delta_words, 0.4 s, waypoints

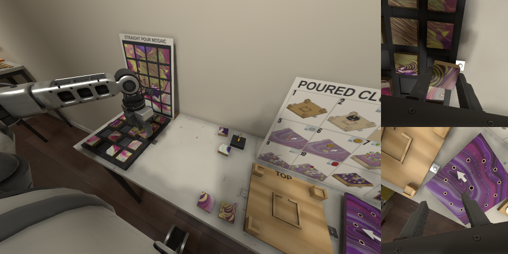R 402 301 13, 0 100 0, 95 0 32, 58. L -187 373 365, 0 100 0, 84 0 -55, 41. Base. Head 25 44. Camera 432, 0 69 72, 100 0 0

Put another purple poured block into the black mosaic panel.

R right 0 tipaway 0 L left 12 down 14 away 8 ccw 7 close 10 B500500500 E499500
